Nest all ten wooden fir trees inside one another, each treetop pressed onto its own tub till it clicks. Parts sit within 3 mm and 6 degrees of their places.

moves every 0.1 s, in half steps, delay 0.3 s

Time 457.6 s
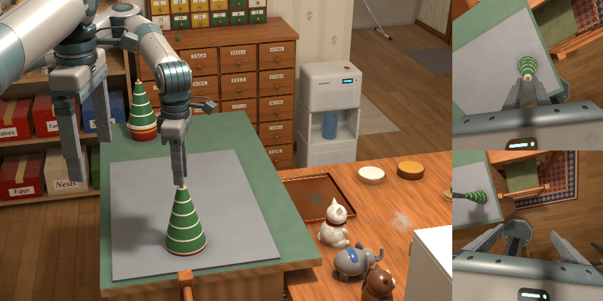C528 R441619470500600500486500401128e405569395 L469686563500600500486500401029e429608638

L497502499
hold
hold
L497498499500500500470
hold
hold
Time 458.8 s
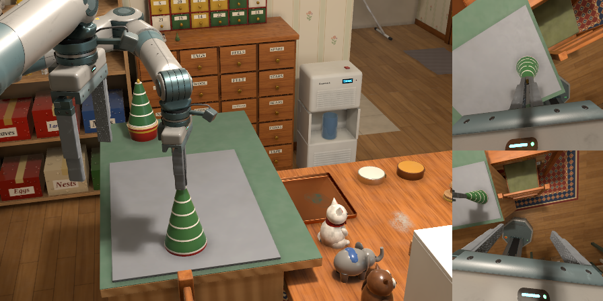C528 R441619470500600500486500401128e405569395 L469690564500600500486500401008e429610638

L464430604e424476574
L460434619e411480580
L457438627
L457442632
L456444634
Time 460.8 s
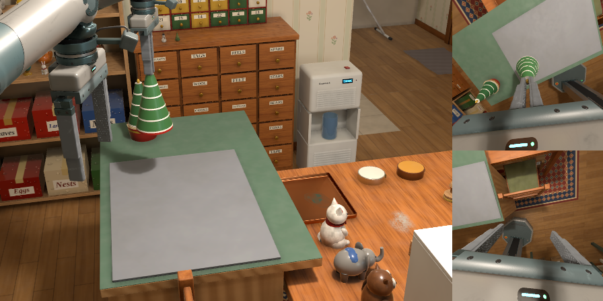C528 R441619470500600500486500401128e405569395 L441648657500600499486499401008e365613678

Re503504503 L489486529e494492501
L489484529e494490501
L486484528e489486501
Re503498503 L487484530e489484501
Re502498504 L486482533e487484501
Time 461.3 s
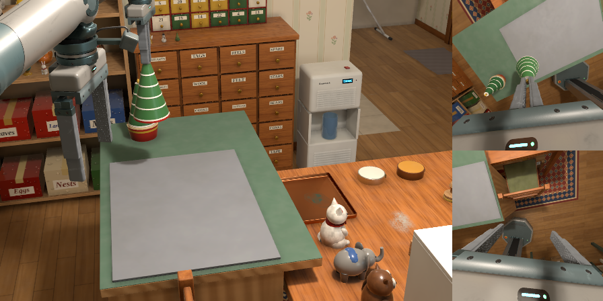C528 R442619470500600500486500401128e405569395 L438644667500600500486500401008e362613678

L483478545e487480500
Re500498504 L480474557e485478500
L477470565e484474499
L473468580e479468498
L465460602e484464499
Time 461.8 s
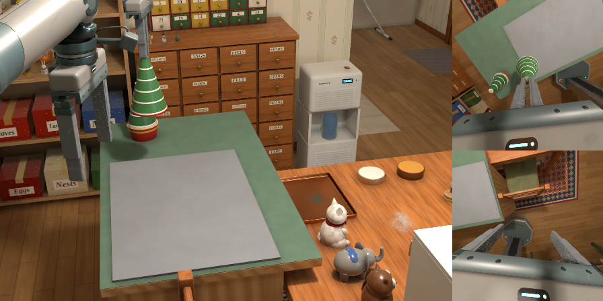C528 R441619470500600500486500401128e405569395 L436642674500600500486500401008e359610679

L461458621e483462497
L455460633e489464496
L455468637e495460494
L454480635e498450492
L457494627e501440488
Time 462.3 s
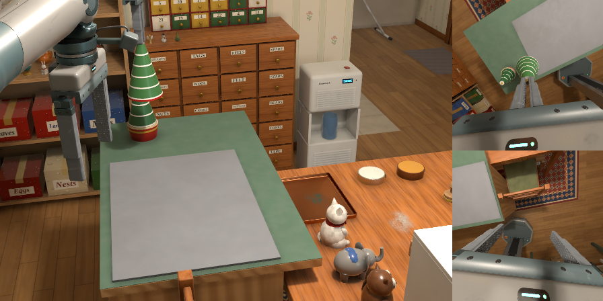C528 R441619470500600500486500401128e405568395 L431635691500600499486499401008e355603679

L460506615e505442487
L466512595e512450488
L474514573e515464489
L482514548
L487508526
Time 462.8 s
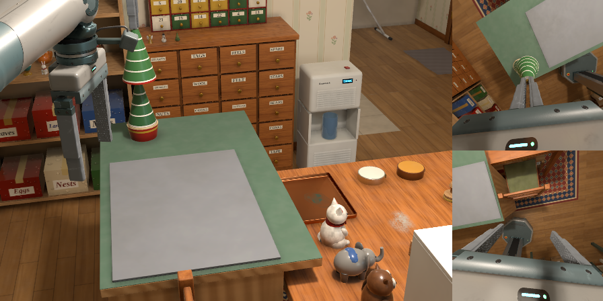C528 R441619470500600500486500401128e405569395 L423633718500600498486498401008e354593677

hold
hold
hold
L497498497
L497498497
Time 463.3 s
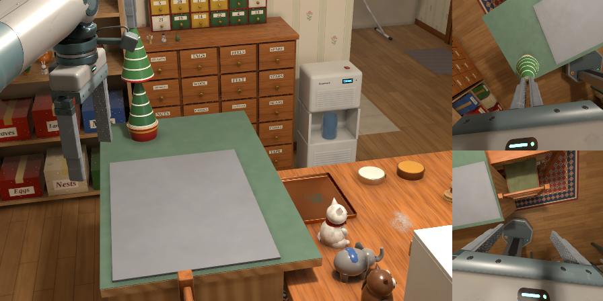C528 R442619470500600500486500401128e405569395 L421635728500600500486500401008e356589676

hold
hold
hold
hold
L495498494
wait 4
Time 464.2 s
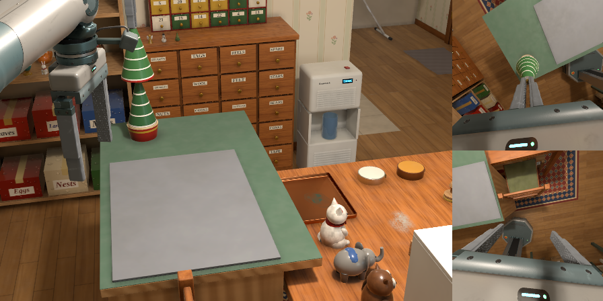C528 R441619470500600500486500401128e405569395 L420635728500600500486500401008e356589676

L497520497
L497546497
L497582497
L498606496
L498622496
L498626495
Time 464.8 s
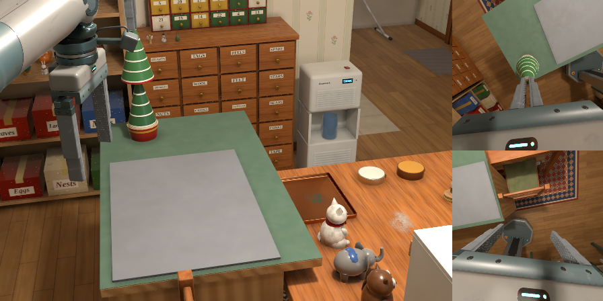C528 R441619470500600500486500401128e405569395 L420638728500600500486500401008e355590677

L498622495
L498612495
L496596495
L497578497
L497556497
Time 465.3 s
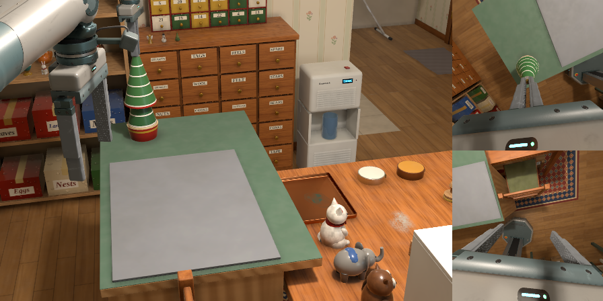C528 R441619470500600500486500401128e405569395 L421662728500600500486500401008e351597678

L497536497
L497526497
L497524497
L497528499
L498534501
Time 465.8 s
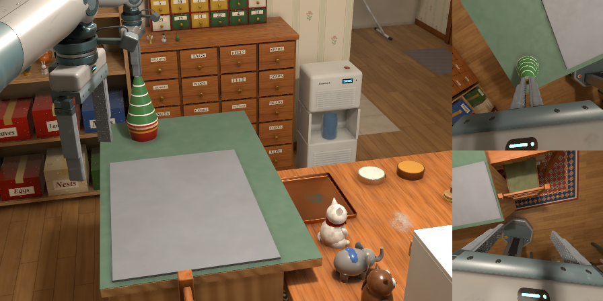C528 R442619470500600500486500401128e405569395 L421678728500600500486500401008e351599679

hold
hold
L497530503
hold
hold
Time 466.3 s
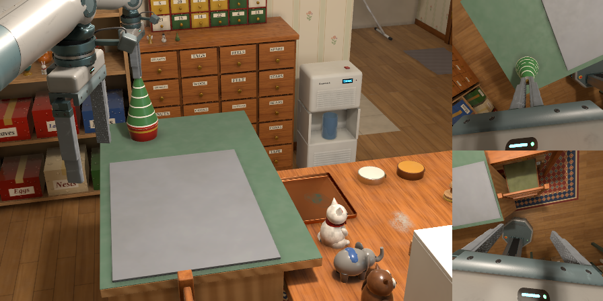C528 R441619469500600500486500401128e405568395 L421679727501600501486501401009e352600679

L497534503
L497538503
hold
hold
L498538505
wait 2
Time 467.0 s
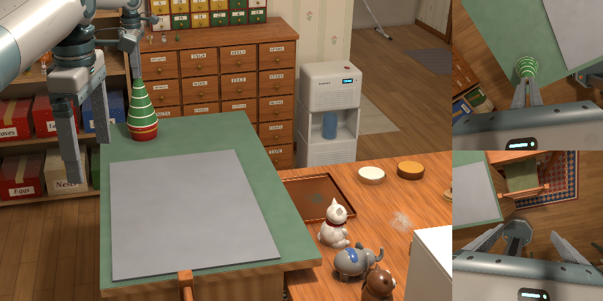C528 R441619469500600500486500401128e405569396 L421679726501600501486501401009e351600679

L498542505
L498546505
hold
hold
L497546508
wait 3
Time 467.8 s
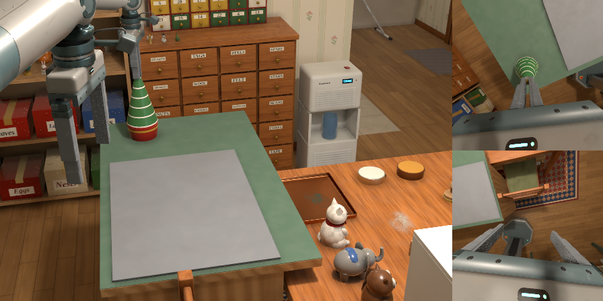C528 R441619469500600500486500401128e405568396 L421679726501600502486502401009e352600679

L499514507
L499486507
L497472508
L495466504
L494466496
hold
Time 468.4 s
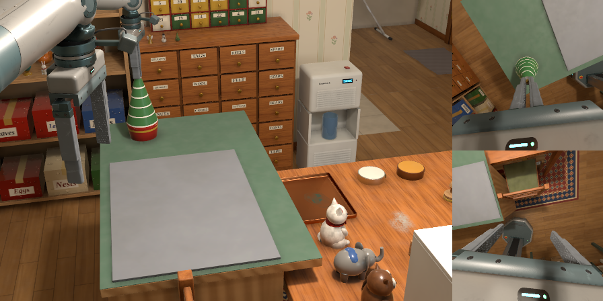C528 R441619470500600500486500401128e405569396 L421679727501600501486501401009e352600679

L496484491
hold
hold
hold
hold
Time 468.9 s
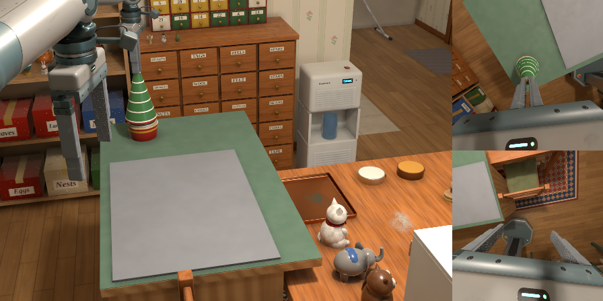C528 R441618470500600500486500401128e405569395 L420674727500600500486500401008e351598678

hold
L497494497
hold
hold
hold
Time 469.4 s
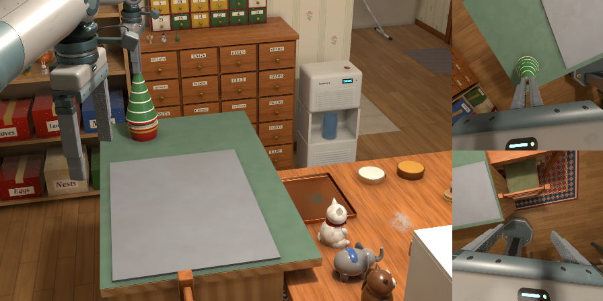C528 R442619471500600500486500401128e405569395 L421675728500600500486500401008e351599678

L498512501499500498500
L496522502498500496500
L496528500
L497526499
L497526497
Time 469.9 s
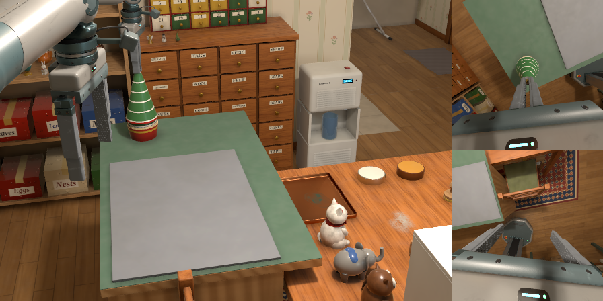C528 R442619470500600500486500401128e405569395 L421675728500600500486500401008e351599678

L498528496
L498530496
L499536498
hold
L502536499
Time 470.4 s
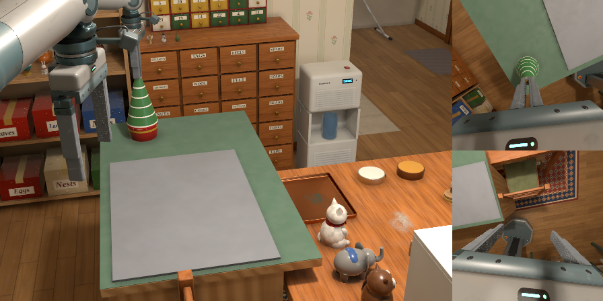C528 R441619470500600500486500401128e405568395 L420680728501600499486499401008e351600679

hold
hold
L501516497
L501498497
L501490497
L499484498
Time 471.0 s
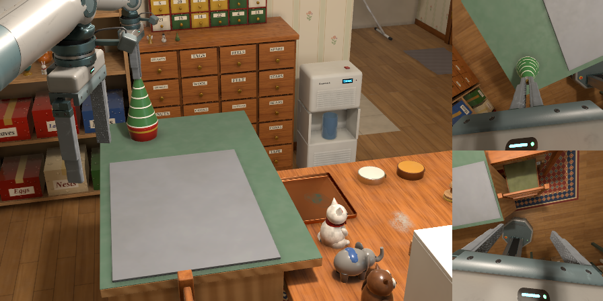C528 R441619469500600500486500401128e405569396 L420680728502600500486500401008e352600679

hold
hold
L495484494
L496488495
hold
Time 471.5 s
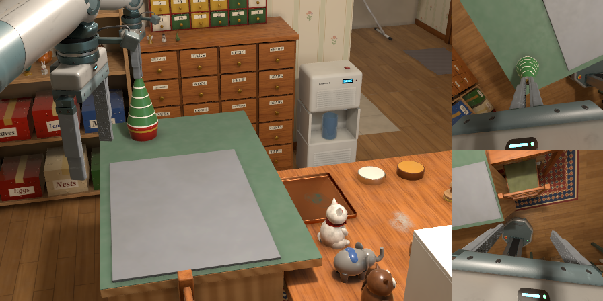C528 R442619471500600500486500401128e405569395 L421680729501600499486499401008e352600679

hold
hold
hold
hold
L496498495
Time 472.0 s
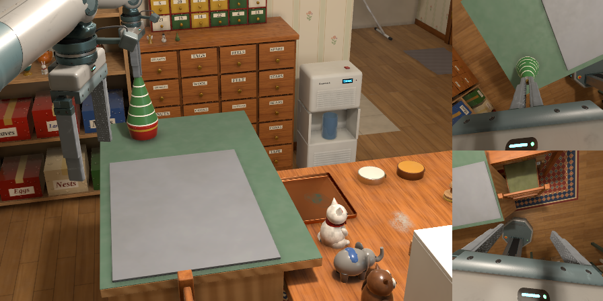C528 R441619470500600500486500401128e405569395 L421678728501600499486499401008e351600679

L497504497
hold
hold
hold
L497492497
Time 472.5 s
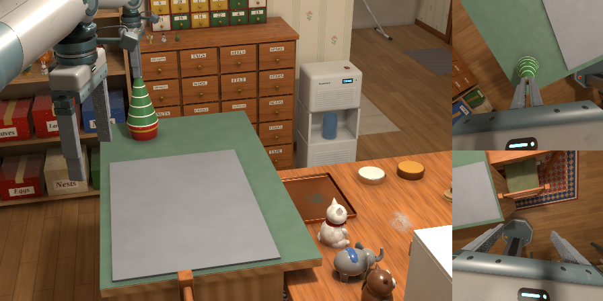C528 R441619470500600500486500401128e405569395 L421679728501600499486499401008e351600679

hold
hold
hold
L497496497500500500540
L497496497500500500540
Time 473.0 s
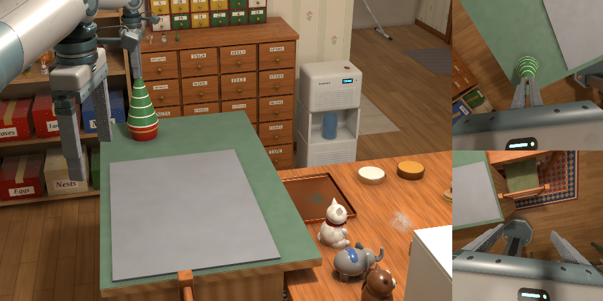C528 R442619470500600500486500401128e405569395 L421679728501600499486499401008e351600679

L496498495500500500531
hold
hold
hold
L495490494
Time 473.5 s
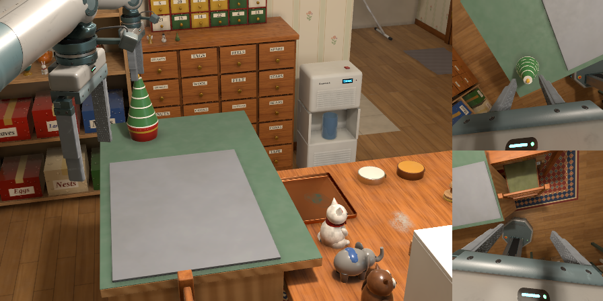C528 R441619470500600500486500401128e405569395 L421679728501600499486499401060e351600679

L492470486
L485452472
L477436454
L468430435
L460430422
L456434413
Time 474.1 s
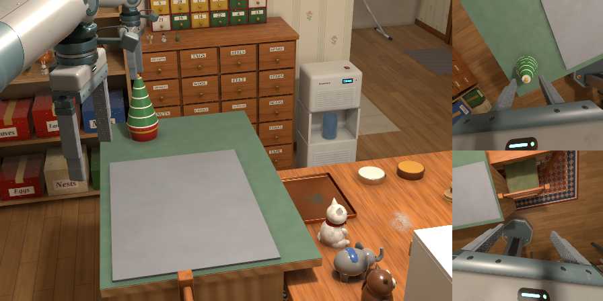C528 R442619470500600500486500401128e405569395 L420676727501600499486499401060e349598678

L456440413
L459448420
L466460434
L474472453
L485484472
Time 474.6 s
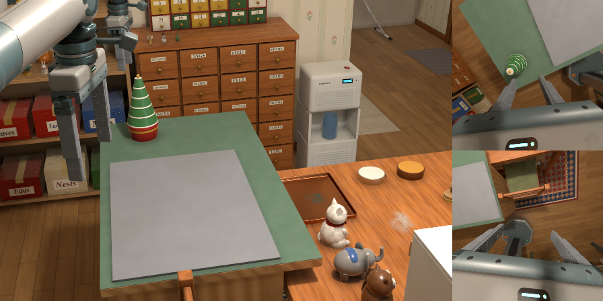C528 R441619470500600500486500401128e405569395 L413663712501600500486500401060e336586675

hold
hold
hold
hold
hold
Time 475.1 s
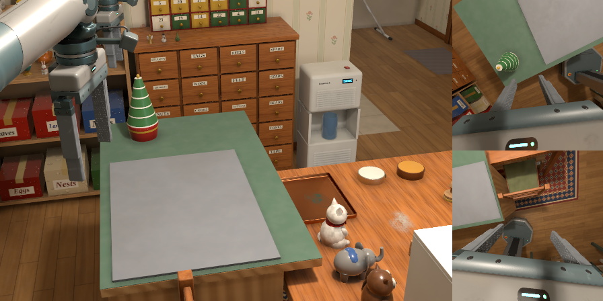C528 R441619470500600500486500401128e405569395 L408658704501600499486500401060e329580673

hold
hold
hold
hold
hold
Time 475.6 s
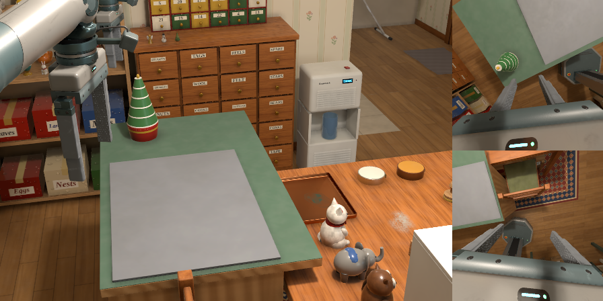C528 R441619470500600500486500401128e405569395 L408658703501600499486499401060e329580673

hold
hold
hold
hold
hold
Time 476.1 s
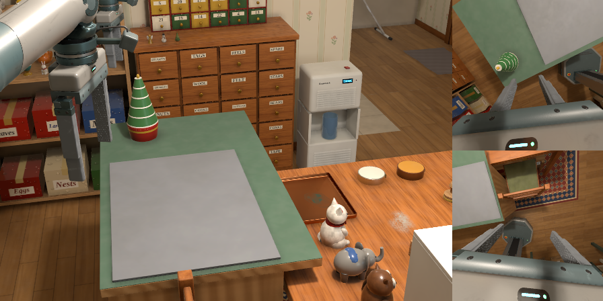C528 R441619470500600500486500401128e405569395 L408658703501600499486499401060e329580673

done
